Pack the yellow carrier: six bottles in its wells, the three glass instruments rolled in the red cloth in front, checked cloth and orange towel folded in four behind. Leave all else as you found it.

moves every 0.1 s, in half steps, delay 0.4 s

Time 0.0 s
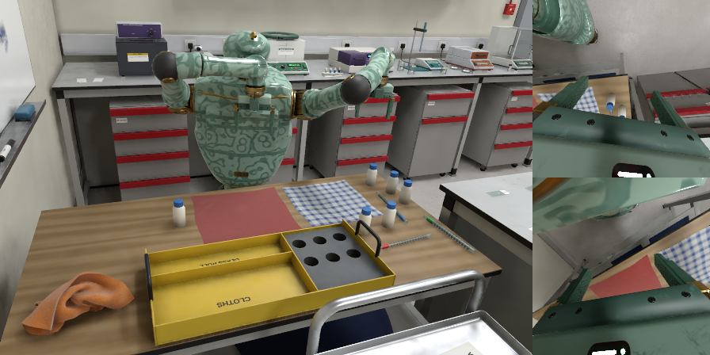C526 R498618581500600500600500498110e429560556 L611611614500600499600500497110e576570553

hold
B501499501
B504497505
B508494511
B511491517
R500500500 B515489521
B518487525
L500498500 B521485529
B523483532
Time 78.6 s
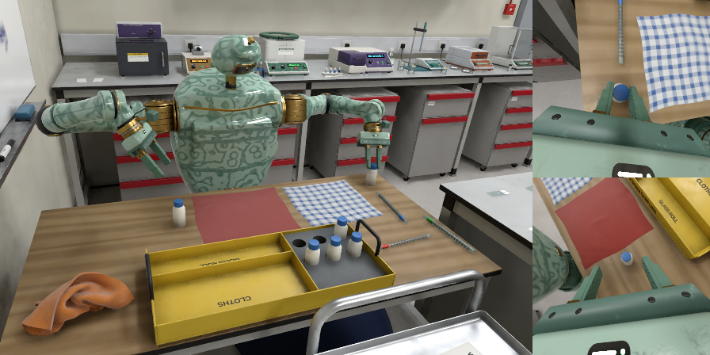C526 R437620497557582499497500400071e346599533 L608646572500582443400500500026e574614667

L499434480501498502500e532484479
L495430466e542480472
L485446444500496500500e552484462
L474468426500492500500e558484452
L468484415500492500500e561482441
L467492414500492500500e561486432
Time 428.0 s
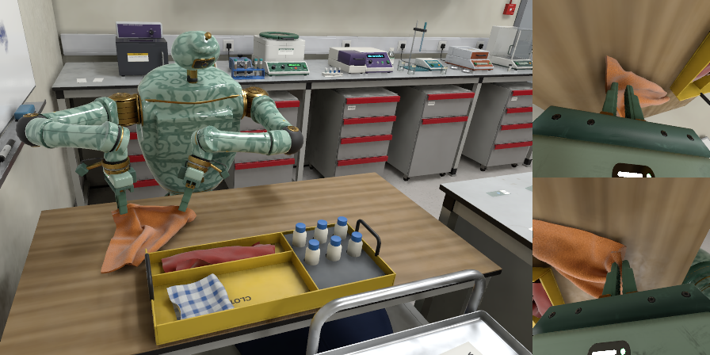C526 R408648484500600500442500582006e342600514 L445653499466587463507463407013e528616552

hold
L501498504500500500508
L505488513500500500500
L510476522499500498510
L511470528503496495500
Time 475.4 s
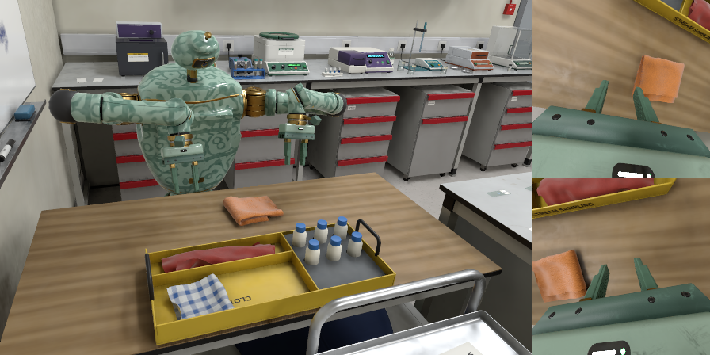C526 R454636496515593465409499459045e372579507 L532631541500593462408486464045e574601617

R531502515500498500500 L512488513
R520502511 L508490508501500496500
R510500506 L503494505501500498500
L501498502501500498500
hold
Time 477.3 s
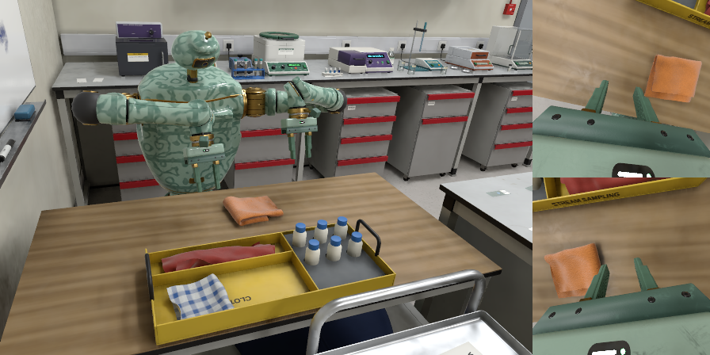C526 R466638502516593466410499456045e387580506 L536628544511594467406499465045e574597617

R455498487 L459532461497496505500
R455498485 L459532463
R457498484 L461534463499498504500
R457500484 L466540463497498505500
R455500485500500500500 L469546469
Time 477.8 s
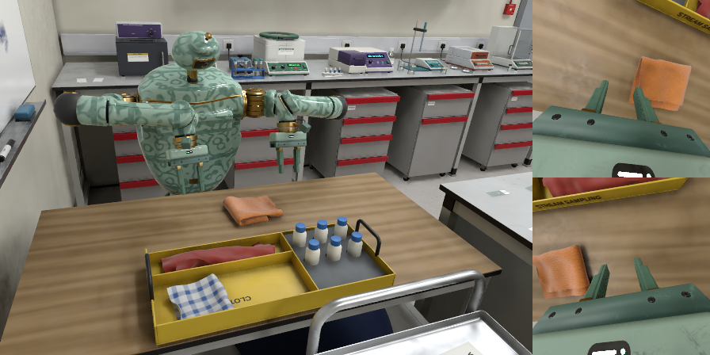C526 R455638498516593466410500456045e375581506 L526637534508594466407494463045e572600604

R455498485 L477550475
R457498486e458502513 L482552480
R462500489e462498514 L491550488
R469500492 L495544497
R478498493502500499500 L499532502
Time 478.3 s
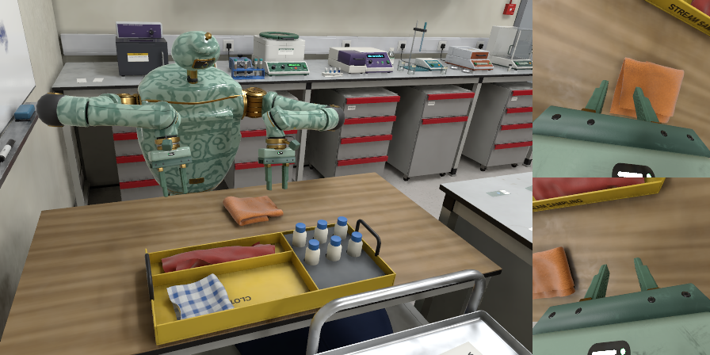C526 R443638493517593466410500456045e362582508 L516648524506594465408491461045e568606592

R484500496 L501522502
R491500498500500500500
L501502502
hold
R500498500
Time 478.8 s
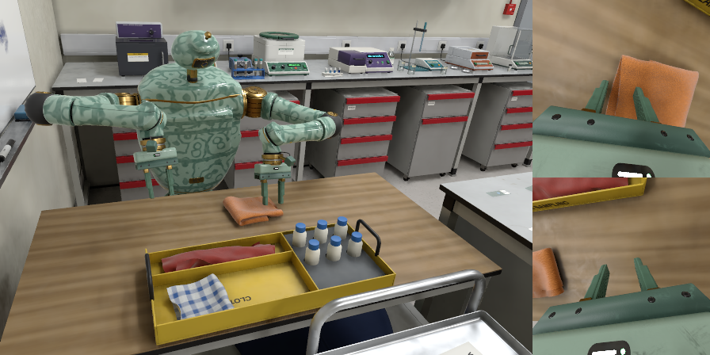C526 R435638490517593467411501455045e353583511 L514659522505593465408490461045e567612589

hold
L500502500
L499504498
L499506498
L499506498
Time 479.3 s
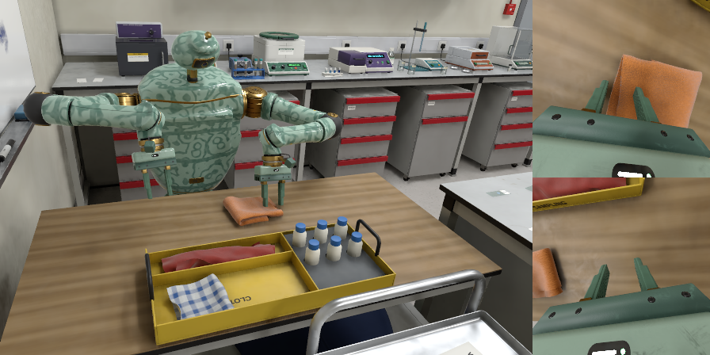C526 R434638490517593467410500455045e352583511 L514660522505593465408490461045e567613589

L499506498
L499506498
L501506498
hold
hold
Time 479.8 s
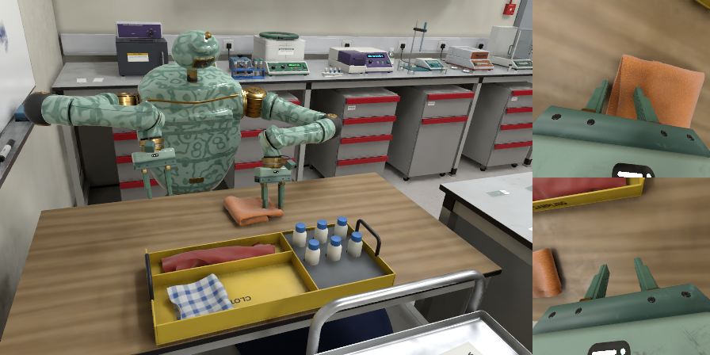C526 R434638490517593467410500455045e352583511 L514661522505593465408490461045e566614589

hold
L502506499
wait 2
L499506498502500499494
L497506497
L495506497500500500500
L493506496
L493506496
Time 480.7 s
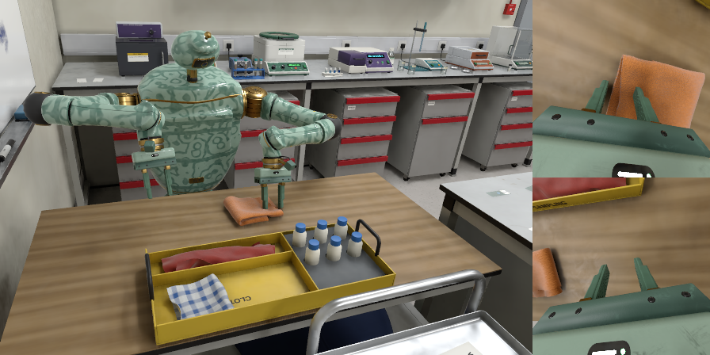C526 R434638490517593467410500455045e352583511 L514662521505593464408490461045e566614589

L491504496499500502500
L493504498499500502494
L493506498
L495506497501500502494
L493506498
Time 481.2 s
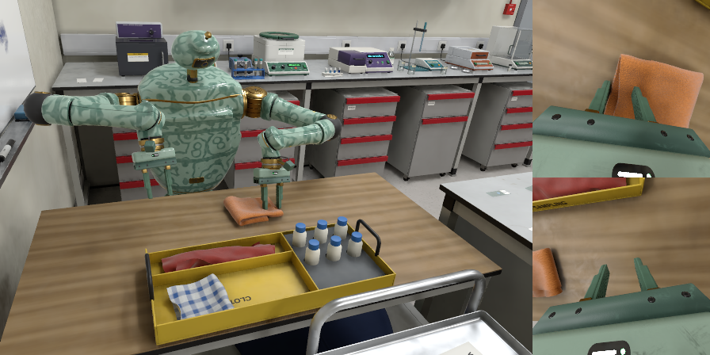C526 R434638490517593467410500455045e352583511 L513662521505593465408490461039e566614588

L496506499501500502494
L494506500
L494508500501500502494
L493508498499500502500
L493508498499500502494
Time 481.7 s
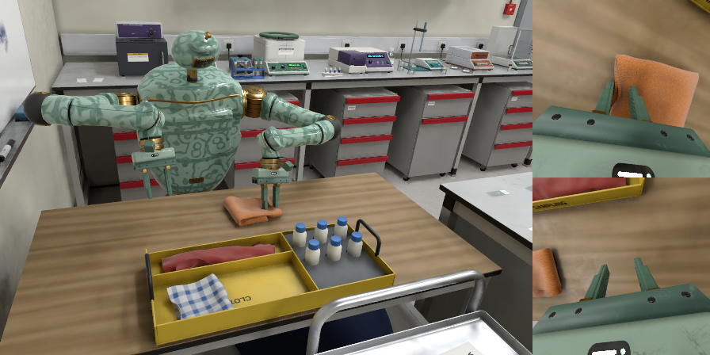C526 R434638490517593467410500455045e352583511 L512662520503593464409488461027e565615587

L493508498501500502500
L494508500501500502496
L496506501
L499508502
hold
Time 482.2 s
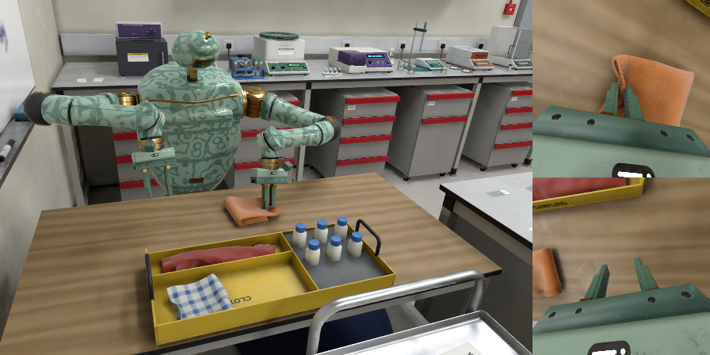C526 R434638490517593467410500455045e352583511 L510662519501593462409485461011e565616587

L499508502502500501497
hold
L499508502502500499497
hold
hold
L497500503502498501500
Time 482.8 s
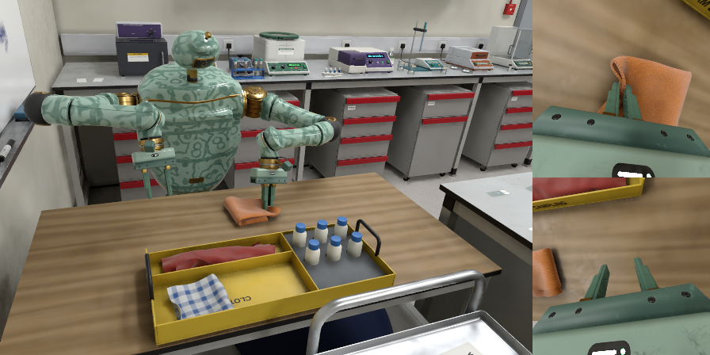C526 R434638490517593467410500455045e352583511 L510661519500592462409484462009e565616587

L496488501503498503500
L494476500502500506500
L491464498500500506497
L486458495498498507500
L482460494499498504504
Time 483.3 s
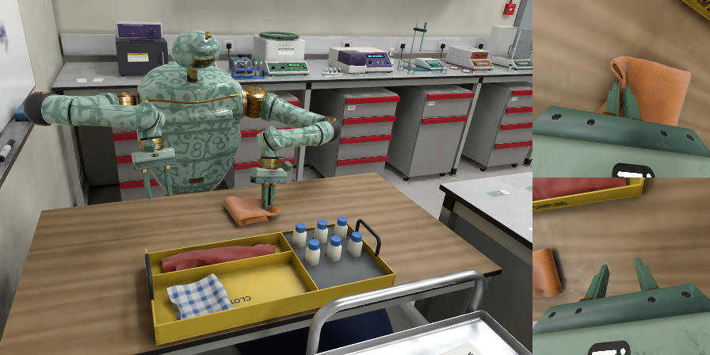C526 R434638490517593467410500455045e352583511 L510661519500592462409484461007e565616587

L479464491499498504500
L477466490499500504500
L474466488497500505500
L473468491497498505500
L472470489
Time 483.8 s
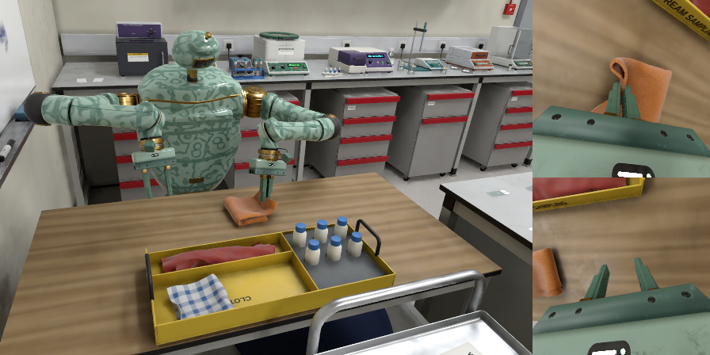C526 R434638490517593467410500455045e352583511 L507652518496592462410480461006e565613585

L472470487499498502500
L470474487
L470476487
L468478488500500500500
L465480486501500498500
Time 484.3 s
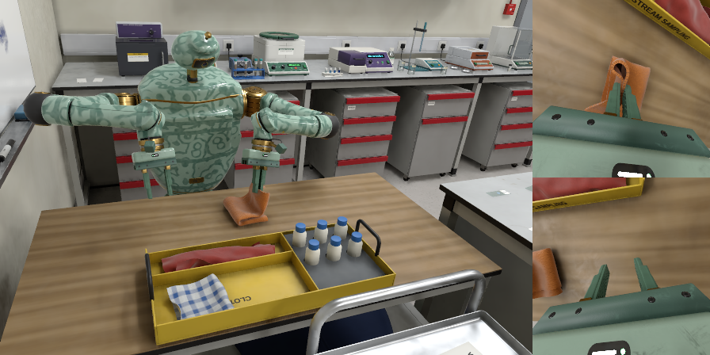C526 R434638490517593467410500455045e352583511 L500644515493592460411476460006e561609579

L465484484501500496500
L465488484501500496500
L465490484501500498500
L463492485503500495500
L463494485502500493500
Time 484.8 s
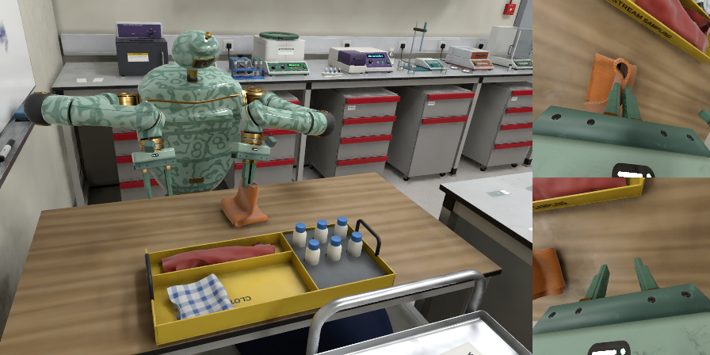C526 R434638490517593467410500455045e352583511 L492638511494592461412477460006e555605571

L463498485502500493500
L465500484502500493500
L465502484502500493500
L468500488502500493500
L475500490502500493500
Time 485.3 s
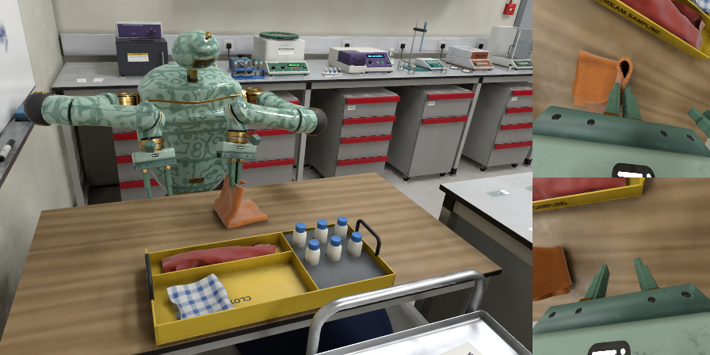C526 R434638490517593467410500455045e352583511 L483636507498593463410482459006e546600562

L482500494
L488500495501500498500
L493500498
hold
hold
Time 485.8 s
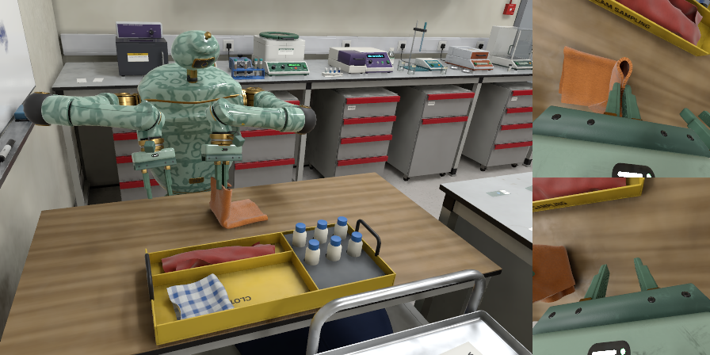C526 R434638490517593467410500455045e352583511 L474636503504594465410489459006e536597555

hold
L507498504499500502500
L514500507497500505500
L523500508498500507500
L526502512496500507500
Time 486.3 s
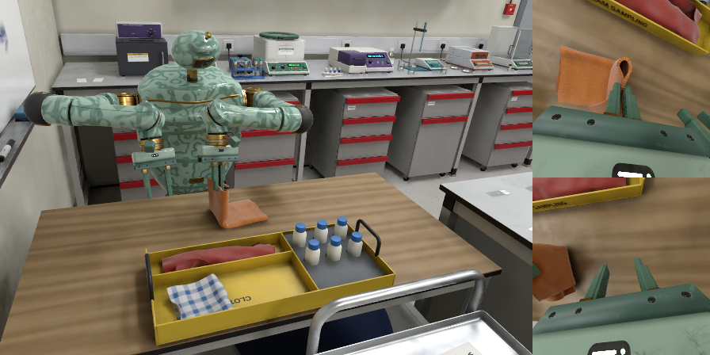C526 R434638490517593467410500455045e352583511 L472637502505594466409490459006e534597554

L528502511494500508500
L528502511494500510500
L528504511496498509500
L526504512496500509500
L526508512496500509500
